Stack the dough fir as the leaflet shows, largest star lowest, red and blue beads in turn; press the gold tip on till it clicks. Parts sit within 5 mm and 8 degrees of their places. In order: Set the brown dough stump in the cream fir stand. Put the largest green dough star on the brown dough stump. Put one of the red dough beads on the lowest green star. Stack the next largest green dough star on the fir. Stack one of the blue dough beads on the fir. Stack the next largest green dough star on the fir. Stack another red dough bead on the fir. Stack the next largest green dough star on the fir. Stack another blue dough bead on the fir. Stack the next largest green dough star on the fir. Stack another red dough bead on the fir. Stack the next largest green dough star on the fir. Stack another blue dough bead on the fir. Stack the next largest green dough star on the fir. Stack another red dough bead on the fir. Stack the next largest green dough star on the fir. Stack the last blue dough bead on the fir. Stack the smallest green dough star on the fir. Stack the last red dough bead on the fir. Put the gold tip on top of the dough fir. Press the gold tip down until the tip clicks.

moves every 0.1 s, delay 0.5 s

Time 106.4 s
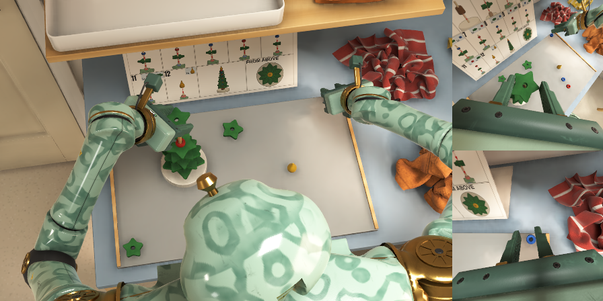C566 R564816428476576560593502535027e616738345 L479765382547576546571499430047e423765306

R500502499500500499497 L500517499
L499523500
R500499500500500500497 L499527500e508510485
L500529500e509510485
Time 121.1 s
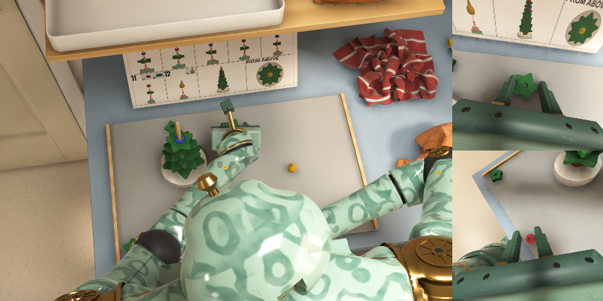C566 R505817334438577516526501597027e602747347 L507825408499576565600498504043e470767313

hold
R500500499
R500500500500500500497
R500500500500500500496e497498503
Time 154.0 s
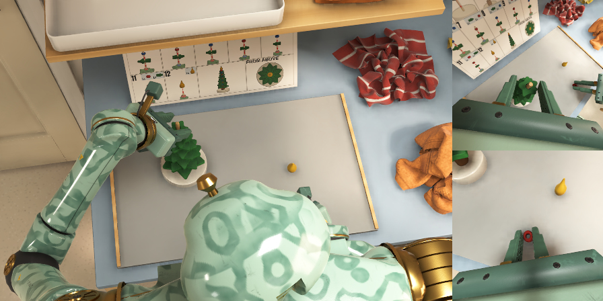C566 R533825353464576553584501554018e615770289 L478774383546576546571499430041e416763304

R471461512e463516516 L487534464
R469462513e457515518 L491537469500501500497
R467463514e451514519 L497536477
R467464514500501500500e448511519 L501531486
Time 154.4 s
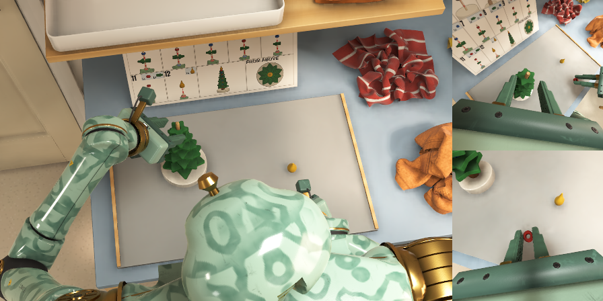C566 R530815354464577553584502554018e614771290 L474771376547576545570500429038e410762299

R467466515 L502518494
R467466516 L501506498500499500500
R467467516
R466467517
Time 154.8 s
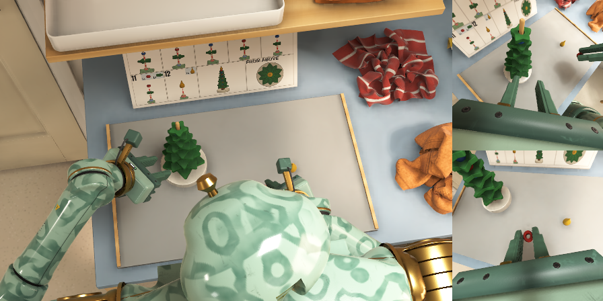C566 R518798359464576554584501554018e599778296 L469785361547576545569500428032e406764279

R465468518 L500500500
R464470520501499501500e462482530
R463474522e471478538
R464480523e474477534
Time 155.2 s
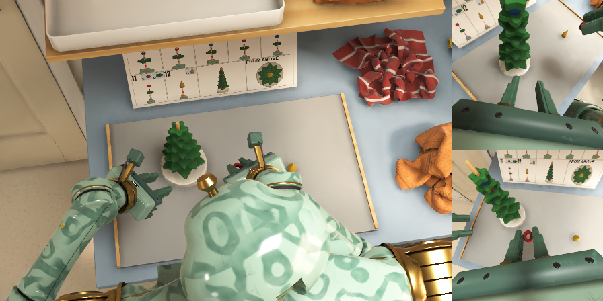C566 R504783366465576554584501554018e576781305 L469793358547576545570500428032e408766272

R470490519e481482523
R478499513e490488515
R489502507
hold
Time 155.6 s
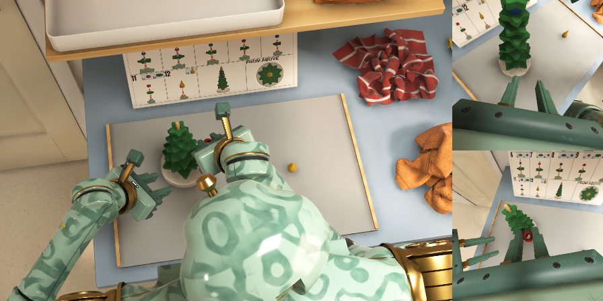C566 R489769374464576554584501554018e555775315 L469793358547576546570500428032e408766272

R500500500500499500500
hold
hold
R500502499
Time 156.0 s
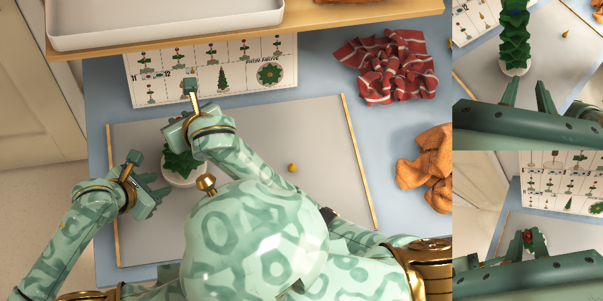C566 R476764382464576554584501555018e546768325 L469793358547576546570500428032e408767272

R500504499
R500506499
R500507499
R500512500
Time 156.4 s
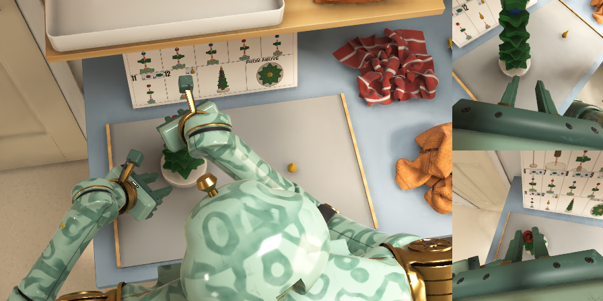C566 R475764382464576554583501555018e546767326 L469793358547576546570500428032e408767272

R500517500500500500496
R500514499500500500509
R500505499500500500509
hold
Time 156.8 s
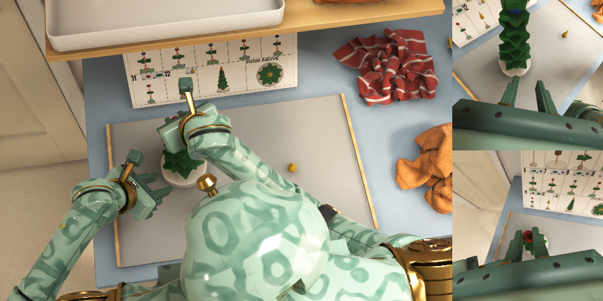C566 R475766382464576554583501555018e547768326 L469793358547576546570500428032e408767272

R500500500
hold
hold
hold
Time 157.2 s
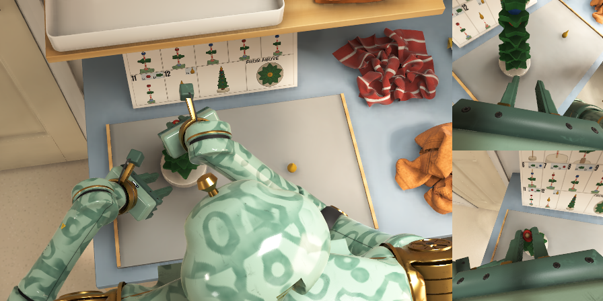C566 R475771382464576554584501555017e550769326 L469793358547576545570500428032e408767272

R505494493 L513503504500500500497
R511490488 L527507509499501500496e524515514
R524488491500497501500 L539510512
R537489498500493500500e524508498 L545511514500501500500
R545491506500490500500e533507504 L547512516
R549494512499490500500e538505507 L548512516500501500500
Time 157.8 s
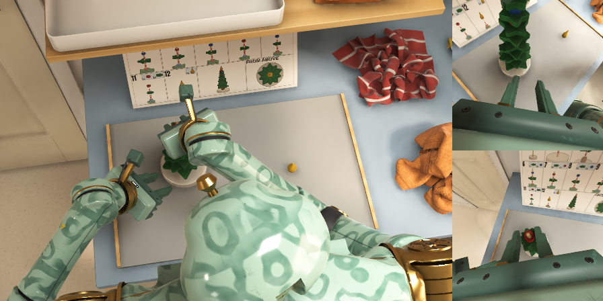C566 R474772382464576554583501555027e550769326 L469793358547576546570500428032e408767272

R550495516499489500500 L548512515500501500503
R549496518500489499500 L547511514501501500500
R549497520500489499500 L548511514501501500500
R548498520500489500500 L548511514500502500500
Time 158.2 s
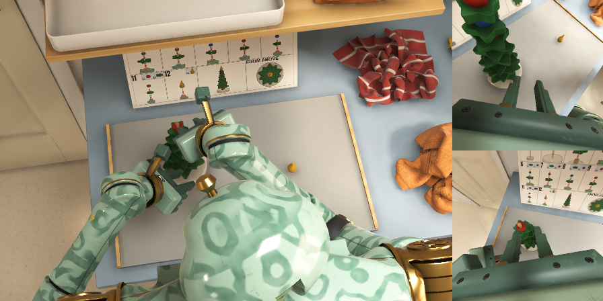C566 R484767379461576552581501559027e555772323 L483797363548576544569499427028e420774279

R548499521500489500500 L548511514500502500500
R547500522500489500500e535491506 L547511513500502500500
R547501524500489500500e529490505 L547512513
R544503524500489500500e525489506 L545513512501502500500
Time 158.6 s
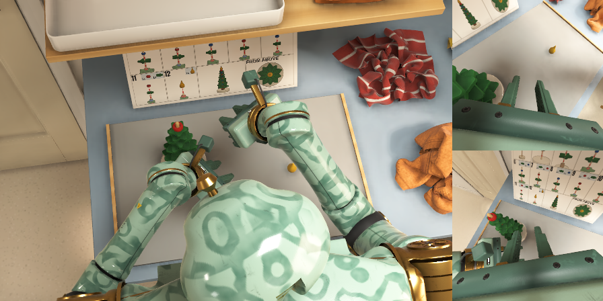C566 R505765385453576545570501571027e572773326 L504803370549576544568499426031e437778288

R536506522500490500500e517490506 L539513511501502500500
R526508519500492500500e509493505 L530513509
R514506511500495500500 L515508505
L504503501
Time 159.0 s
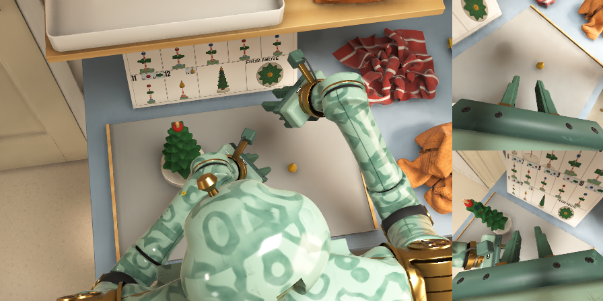C566 R525765394446576537557501582027e589769329 L525808376550576542566499424031e453778297

hold
hold
hold
hold
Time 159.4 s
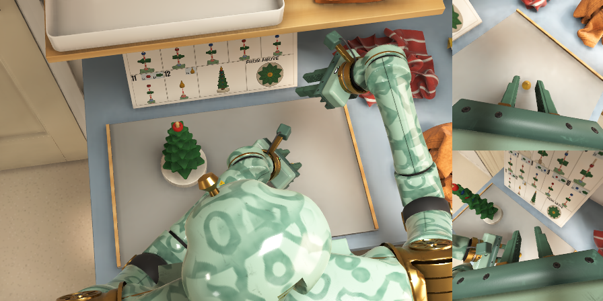C566 R541767404441575528544501590027e597765332 L542814381550576541564499423031e466773304

hold
L499500500
hold
hold
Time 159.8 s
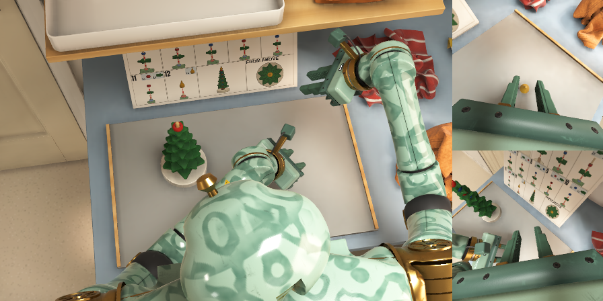C566 R542768405440576528543501590027e597765332 L543815382550576541564499423031e467773305

L500499500500501500500
hold
L500506500500497500500
L500519500500491500500e500501500
L500523499500490500500e497500503
L498519500e496499505
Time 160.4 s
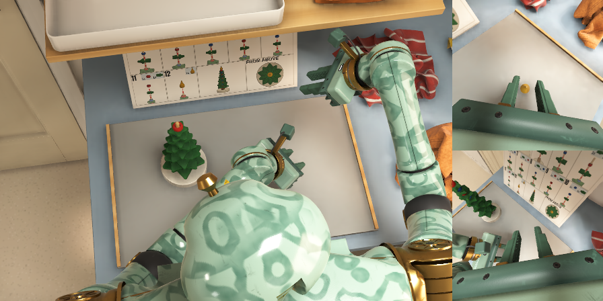C566 R542768405441576528543501590027e597765332 L543815382551576541564499423031e467773305

L499511500e497498504
L499505500
hold
hold
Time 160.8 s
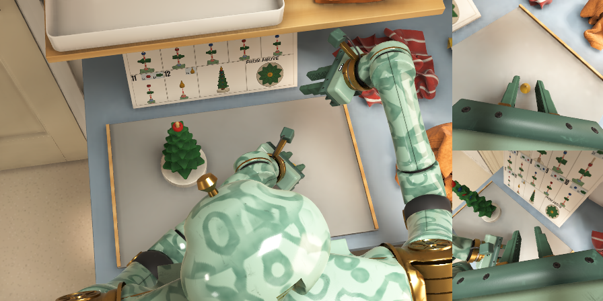C566 R542768405441576528543501590027e597765332 L543820382547576545569499428031e467773305

L500500499500500500497
L500500499500500500496
hold
L500499500500500500497
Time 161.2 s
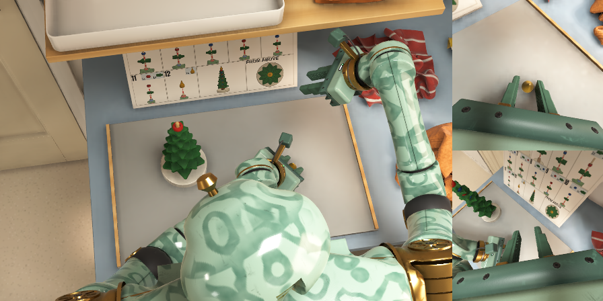C566 R542768405441576528543501590027e597765332 L542824382546576546571499430031e466773306

hold
L500499500500500500497
hold
hold
hold
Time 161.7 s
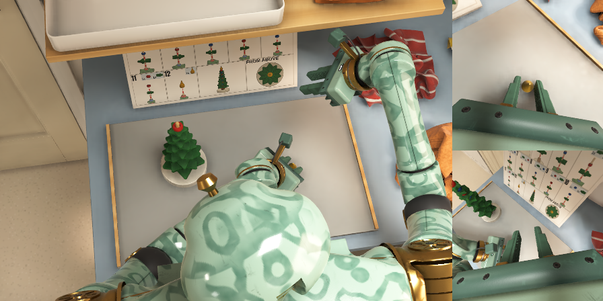C566 R542768405441576528543501590027e597765332 L542824382546576546571499430027e466773306

hold
L500493500
L499484500
L492471500
L484462501
L474457502
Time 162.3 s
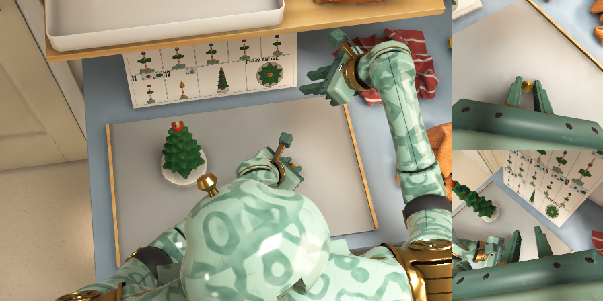C566 R542768405441576528543501590027e597765332 L542824382546576546571499430022e466773306

L466457502
L462459502
L459460503
L459462503500499500500e471495506
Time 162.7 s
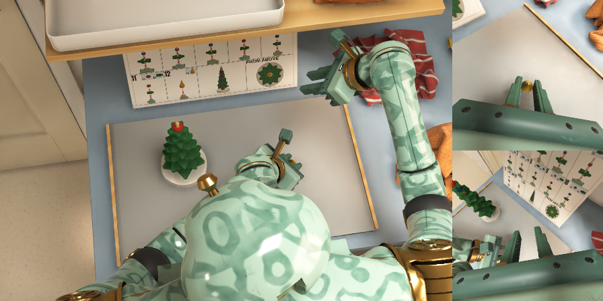C566 R542768405441576528543501590027e597765332 L541817382546576546571499430022e464773306

L458462503
L457461502500498500500
L458462501499498500500
L458461501499497500500
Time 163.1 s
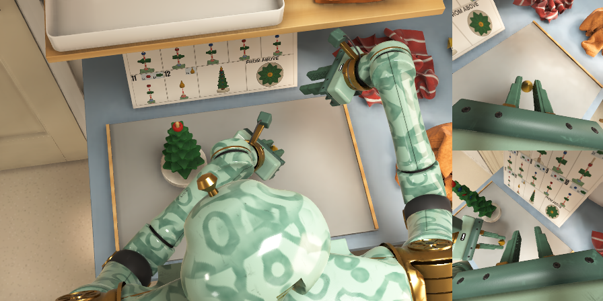C566 R542768405441575528543501590027e597765332 L528799383546576546571499430022e455774306

L457463500500497500500
L455466499500497500500
L455471498500496500500
L461484498500496500500e475492496
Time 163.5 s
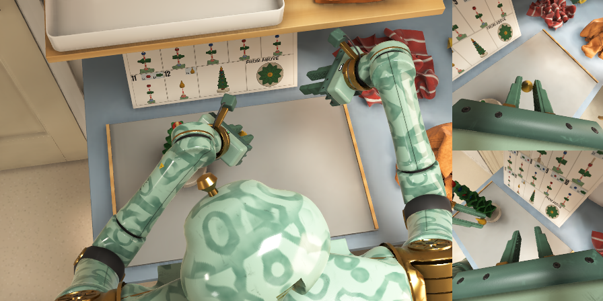C566 R542768405441576528543501590027e597765332 L510783383546576547572499431022e442772308

L470497499e484498491
L483503500499499500500
hold
hold
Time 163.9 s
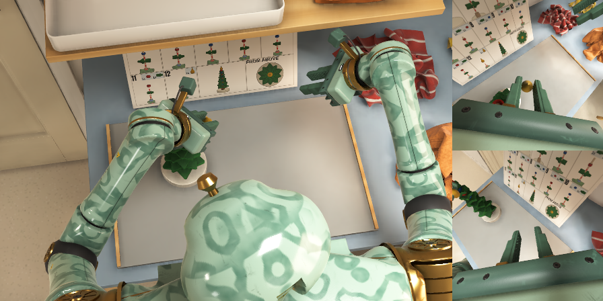C566 R542768405441575528543501590027e597765332 L491767383544576549575499434022e430767310

hold
hold
L500501500
L500503500
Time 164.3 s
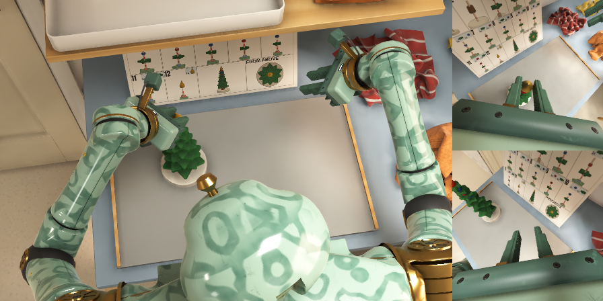C566 R542768405441576528543501590027e598765332 L478764383542576550577499437022e422765308

L500505499
L500506499
L500506500
L500506500500500501505
hold
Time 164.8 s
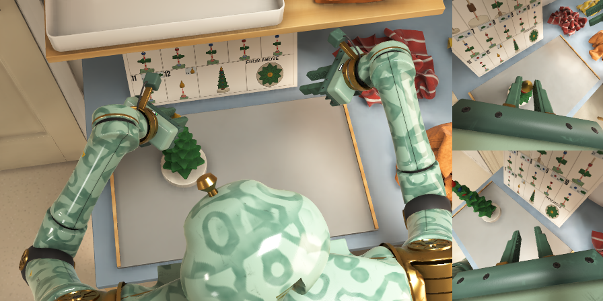C566 R542768405441576528543501590027e597765332 L478765383542576550578499437022e422765308

L500500499
L500492498497500502500
L499485497494500505500
L499481496493500506500
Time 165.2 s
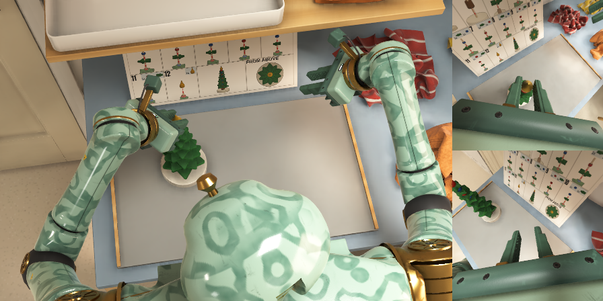C566 R542768405441576528543501590027e597765332 L478767383542576550578499437022e422766306

L500482495493500506500
L505489492495500504500
L510497490
L508505493
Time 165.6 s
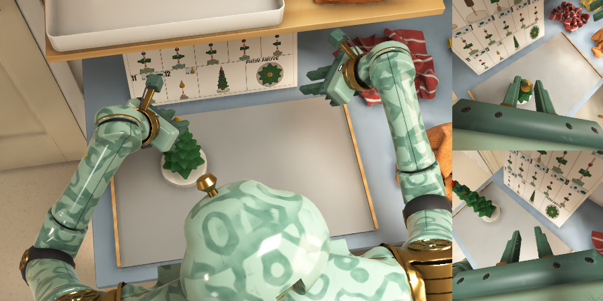C566 R542768405441576528543501590027e597765332 L478766382540578548578499437027e422765307

L504510497e506509494
L501512499e506510492
L500515499e505509492
hold
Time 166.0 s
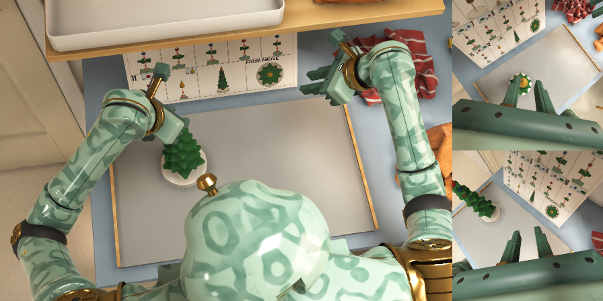C566 R542768405441576528543501590027e597765332 L479760380534585541578500437027e419756317

L500513500
L500504500
L499496500
L495494505
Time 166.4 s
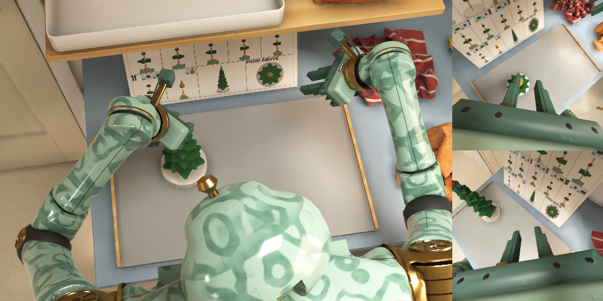C566 R542768405441576528543501590027e597765332 L481762379534584543578501437027e421758315

L490496509499500499500
L492506507502500497500
L498514505506500495500e509522479
L501517503508500494500e512526473
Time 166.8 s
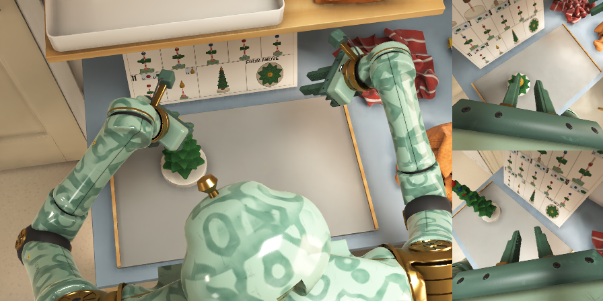C566 R542768405441576528543501590027e597765332 L481762379533584542578501437027e421759315

L502516502508500494500e510522473
L501510501
hold
hold
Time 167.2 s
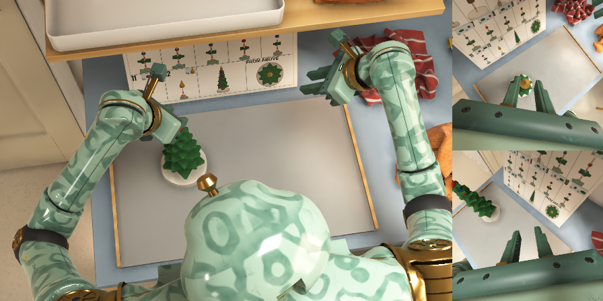C566 R542768405441576528543501590027e598765332 L478763382536583543578499437027e420758315

hold
hold
hold
hold
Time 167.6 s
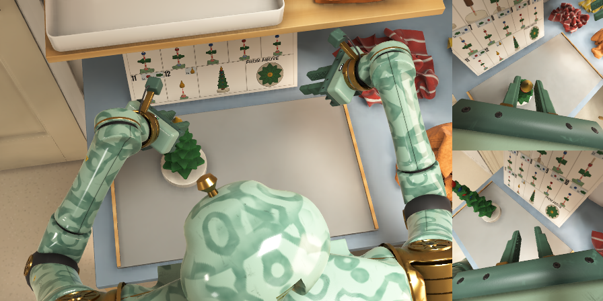C566 R542768405441576528543501590027e598765332 L478768383541576550577499437027e423767305

hold
L500499499
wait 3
L500500500501500500497
hold
L500500499500500500497
hold
hold
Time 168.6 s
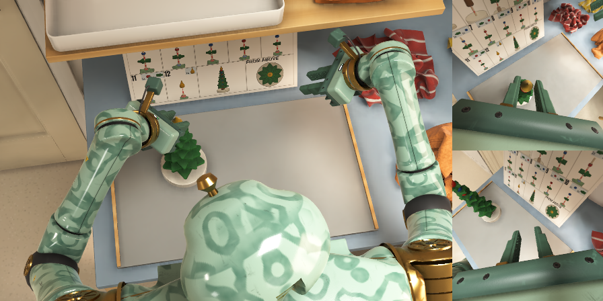C566 R542768405441576528543501590027e597765332 L478768383541576550578499437027e423767305

hold
L500499499
L500497499
L500496500
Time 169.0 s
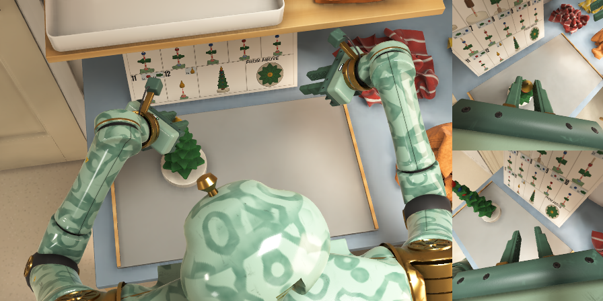C566 R542768405441576528543501590027e597765332 L478768383541576550578500437021e423767305

hold
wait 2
L500499499500500499518
hold
hold
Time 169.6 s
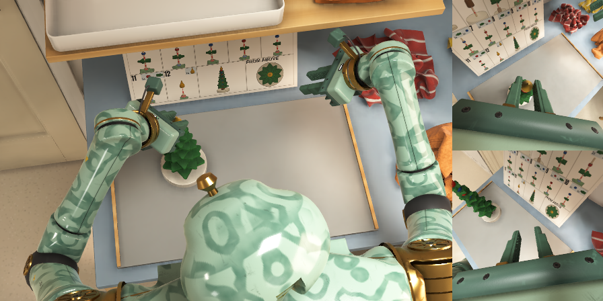C566 R542768405441576528543501590027e597765332 L478767383541576550578500437022e423767306

hold
L499499499
L494498492
L488497484
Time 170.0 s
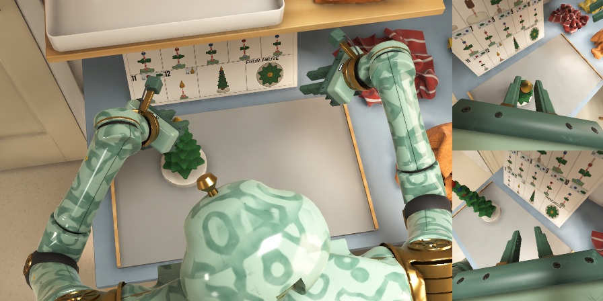C566 R542768405441576528543501590027e597765332 L478767383542576550578499437040e423766306

L480499475
L475502469e477501468
L476504470e480501466
L480505475
L489504485
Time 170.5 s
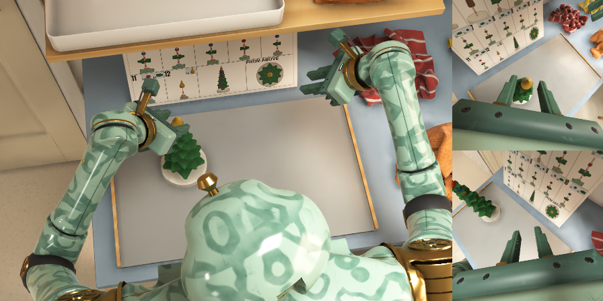C566 R542768405441576528543501590027e597765332 L477766381542576550578499437040e422766305

hold
hold
hold
hold
